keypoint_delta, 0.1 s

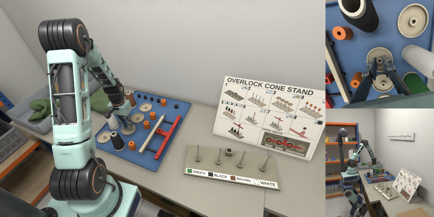R -276 720 640, 0 100 0, -95 0 32, 19. Base. Camera 757, -8 68 73, 99 11 0

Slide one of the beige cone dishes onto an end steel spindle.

R518471491483499506518499495
